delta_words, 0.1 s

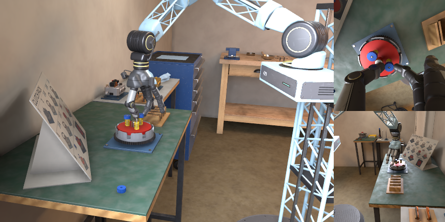R -92 387 1200, 0 100 1, 65 0 76, 20, tips 0 -24 175, 30 103 173, 0 20 177, -30 97 175. Base. Camera 1353, 1 30 95, 100 -3 0

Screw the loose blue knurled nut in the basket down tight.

R right 1 near 1 cw 22 close 15t500506498i500505497m500490497r500498501 B500500500
